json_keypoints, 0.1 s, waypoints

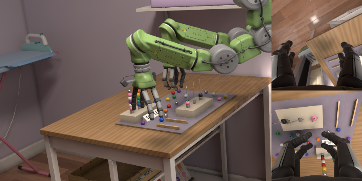R 485 59 140, -1 -1 -100, 13 99 -2, 25, tips 18 -20 147, 18 21 147, -18 20 147, -18 -21 147. L 409 436 157, 0 0 -100, 84 -54 0, 126, tips 18 74 147, 18 -74 147, -18 -74 147, -18 74 147. Base. Camera -433 1773 676, 53 -80 -27, -85 -52 -11
{"right": {"points": [485.7, 60.6, 259.8, 481.7, 36.6, 140.1, 487.6, 81.1, 139.4], "thumb": [18.4, -20.2, 147.0], "index": [18.4, 20.7, 147.1], "middle": [-18.4, 20.4, 146.7], "ring": [-18.4, -20.6, 147.0]}, "left": {"points": [409.3, 436.0, 276.7, 470.3, 396.1, 156.7, 347.4, 475.0, 156.8], "thumb": [18.4, 74.0, 146.6], "index": [18.4, -74.1, 146.5], "middle": [-18.4, -74.1, 146.5], "ring": [-18.4, 74.1, 146.5]}, "base": [0.0, 0.0, 0.000]}

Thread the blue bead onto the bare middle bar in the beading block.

{"right": {"points": [509.4, 129.3, 217.1, 513.1, 107.3, 97.1, 504.1, 150.7, 97.0], "index": [18.4, 20.5, 147.1], "middle": [-18.4, 20.1, 146.0], "ring": [-18.4, -19.9, 146.1]}, "left": {"points": [408.2, 435.1, 277.1, 470.1, 395.2, 157.5, 347.4, 474.5, 156.8]}, "base": [0.0, -0.3, 0.000]}
